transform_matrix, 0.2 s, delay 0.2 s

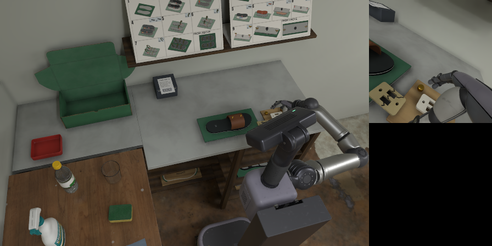R 465 -286 68, 0 39 -92, 100 -2 0, 75, tips 12 -5 105, 20 82 106, 6 83 105, -8 34 54. Base. Camera -339 448 1274, 57 -17 -80, -26 -97 2
matrix: 0.016 1.000 0.003 0.465 0.920 -0.016 0.392 -0.286 0.392 -0.003 -0.920 0.068; gripper: 0.075; thumb: 0.012 -0.005 0.105; index: 0.020 0.082 0.106; middle: 0.006 0.083 0.105; ring: -0.008 0.034 0.054
base: 0.000 0.000 0.000

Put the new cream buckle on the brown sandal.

matrix: 0.000 1.000 0.001 0.474 0.803 0.000 0.596 -0.326 0.596 0.001 -0.803 0.069; thumb: 0.013 -0.005 0.105; index: 0.020 0.083 0.106; ring: -0.008 0.033 0.056
